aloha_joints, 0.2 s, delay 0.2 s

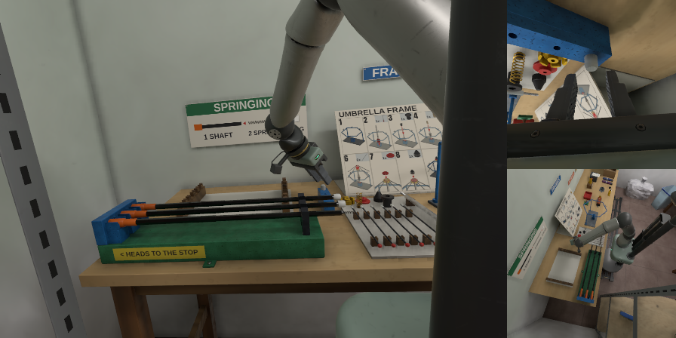R joints -49 33 -19 103 -39 49 113, 547 179 70, 37 -50 -78, 80 60 0, 31. Torso joints 378. Camera -229 264 289, 96 15 -22, 13 -99 -9
[-0.859, 0.583, -0.335, 1.800, -0.673, 0.862, 1.971, 0.29, 0.378]

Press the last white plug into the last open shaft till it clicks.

[-0.868, 0.619, -0.349, 1.811, -0.697, 0.826, 2.013, 0.29, 0.378]
